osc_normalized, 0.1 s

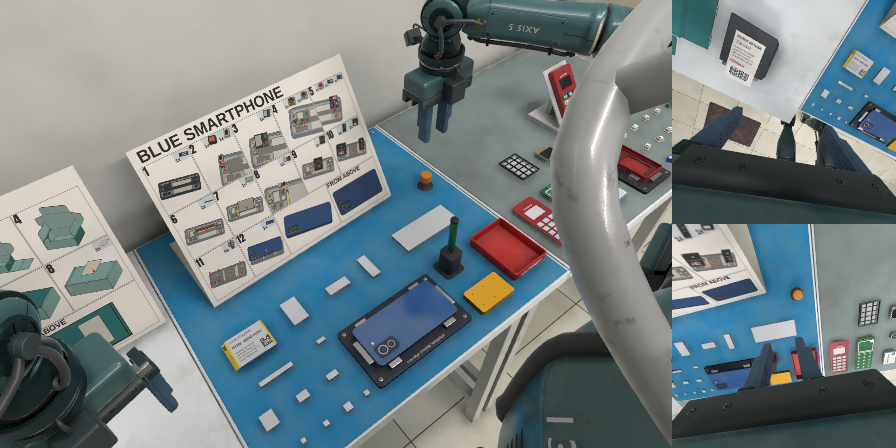R 481 -416 999, 0 1 -100, -23 -97 -1, 32. L 419 236 1075, 0 0 -100, 0 -100 0, 110. Base. Camera 151 191 1525, 46 -48 -75, -77 -64 -7

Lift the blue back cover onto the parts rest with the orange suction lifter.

[0.035, -0.075, -0.122, -0.010, 0.006, -0.022, 0.42, 0.000, 0.000, 0.000, 0.000, 0.000, 0.000, -1.00, 0.000, 0.000, 0.000]
